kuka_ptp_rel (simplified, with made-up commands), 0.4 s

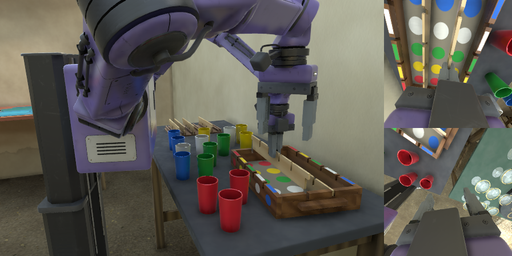R joints 153 63 47 121 -24 -112 36, 399 -263 248, 0 0 -100, 74 -67 0, 75. L joints 141 -13 28 90 4 -58 -33, 491 9 104, 0 0 -100, -100 -9 -1, 5. Torso joints 690. Base. Camera 183 -761 384, 7 97 -24, 100 -8 -3

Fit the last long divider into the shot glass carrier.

R: PTP_REL {A1 -0.08, A2 0.23, A3 -0.09, A4 -0.05, A5 -0.16, A6 -0.03, A7 -0.17}
L: PTP_REL {A1 -4.36, A2 0.59, A3 0.67, A4 -0.62, A5 -5.49, A6 2.77, A7 2.30}
L: GRIP(0.0)
